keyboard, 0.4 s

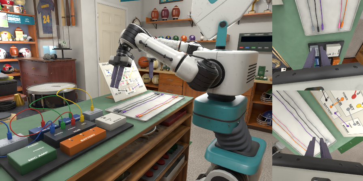R 113 213 1356, 2 100 0, -11 0 99, 19. L -119 213 998, -22 93 -30, 84 2 -54, 20. Base. Camera 380, 0 23 97, 100 -1 0

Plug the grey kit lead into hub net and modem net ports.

R> d32 f39 w21 i4 q18 l13 L> d3 f39 w17 k4 j3
